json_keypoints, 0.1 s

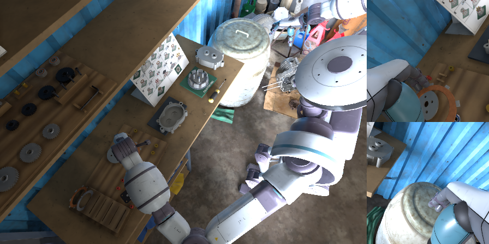R 299 -653 152, -1 0 -100, 94 -35 0, 119, tips 21 -14 152, 30 130 154, 6 130 155. L 779 403 156, 0 16 -99, -87 48 8, 104, tips 21 4 153, 34 -118 154, 10 -122 154. Base. Camera 327 560 1185, 23 -37 -90, -89 -45 -5
{"right": {"points": [300.0, -652.9, 271.5, 234.3, -629.1, 151.8, 364.5, -677.7, 151.3], "thumb": [21.3, -13.6, 151.9], "index": [29.9, 129.6, 153.6], "middle": [5.8, 130.3, 154.5]}, "left": {"points": [779.5, 383.9, 274.4, 725.0, 432.5, 160.9, 833.2, 373.1, 151.0], "thumb": [20.8, 4.4, 153.1], "index": [33.5, -117.7, 154.4], "middle": [9.6, -122.0, 154.2]}, "base": [0.0, 0.0, 0.000]}

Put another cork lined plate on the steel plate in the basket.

{"right": {"points": [299.8, -653.1, 271.4, 234.1, -629.2, 151.6, 364.4, -677.8, 151.1], "thumb": [21.2, -13.5, 151.9]}, "left": {"points": [771.4, 329.0, 273.9, 722.7, 371.0, 158.9, 817.4, 317.6, 150.9], "thumb": [21.3, -8.4, 154.7], "index": [33.6, -111.3, 155.2], "middle": [9.1, -117.2, 154.4]}, "base": [0.0, 0.1, 0.000]}
